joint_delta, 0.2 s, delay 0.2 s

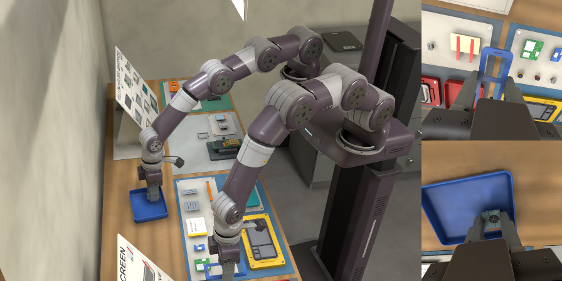R joints -11 88 3 41 -1 44 12, 605 -88 23, 6 0 -100, -1 -100 0, 31. L joints 17 52 22 79 0 27 -25, 486 318 98, 0 0 -100, -14 -99 0, 46. Torso joints 820. Base. Camera 742 1003 1070, -24 -76 -61, -96 29 1

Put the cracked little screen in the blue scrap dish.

R500504500497500498500497 L500500500500500500500490 B500500500
